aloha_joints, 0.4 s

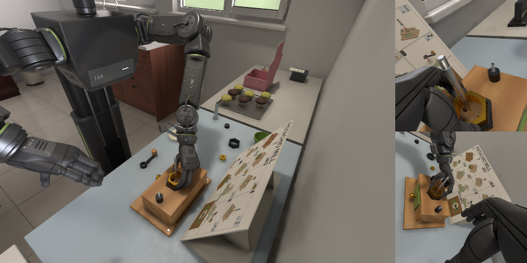R joints 117 89 -113 114 109 -60 -28, 437 -345 272, 0 1 -100, 66 75 0, 81, tips 13 -10 103, 18 89 104, 3 90 105, -11 90 102, -24 88 86. L joints 102 -3 -142 83 29 -8 130, 524 -118 102, -18 -31 -93, -86 50 0, 46, tips 13 -6 104, 20 -65 105, 6 -64 105, -9 -36 47, -18 -35 42. Torso joints 768. Base. Camera 771 -409 591, -42 67 -62, 83 56 4
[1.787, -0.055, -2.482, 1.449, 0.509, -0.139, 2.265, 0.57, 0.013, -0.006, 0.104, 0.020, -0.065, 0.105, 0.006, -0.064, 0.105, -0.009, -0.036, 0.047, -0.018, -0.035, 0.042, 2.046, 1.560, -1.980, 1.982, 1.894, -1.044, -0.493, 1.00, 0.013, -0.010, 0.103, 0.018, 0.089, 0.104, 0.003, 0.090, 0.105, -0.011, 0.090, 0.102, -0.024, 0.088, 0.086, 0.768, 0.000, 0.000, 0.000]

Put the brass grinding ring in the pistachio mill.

[1.781, -0.051, -2.476, 1.446, 0.548, -0.141, 2.219, 0.66, 0.013, -0.002, 0.104, 0.020, -0.071, 0.106, 0.006, -0.070, 0.105, -0.009, -0.036, 0.046, -0.018, -0.035, 0.042, 2.045, 1.560, -1.981, 1.983, 1.894, -1.042, -0.494, 1.00, 0.013, -0.010, 0.103, 0.018, 0.089, 0.104, 0.003, 0.090, 0.105, -0.011, 0.090, 0.102, -0.024, 0.088, 0.086, 0.769, 0.000, 0.000, 0.000]
